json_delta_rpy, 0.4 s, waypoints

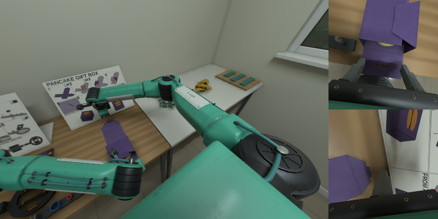R 753 -21 47, 36 0 -93, 93 -1 36, 0. L 354 -20 44, 50 -1 -87, 0 -100 0, 80. Base. Camera 124 -48 570, 59 -42 -69, -58 -82 0

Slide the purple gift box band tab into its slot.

{"right": {"position": {"x": -4.1, "y": 0.1, "z": -8.3}, "rotation": {"roll": 0.1, "pitch": 0.0, "yaw": -0.1}}, "left": {"position": {"x": 1.3, "y": 1.1, "z": -10.4}, "rotation": {"roll": 0.0, "pitch": 0.1, "yaw": 0.0}}, "base": {"forward": 0.0, "left": 0.1, "turn_left": 0.0}}
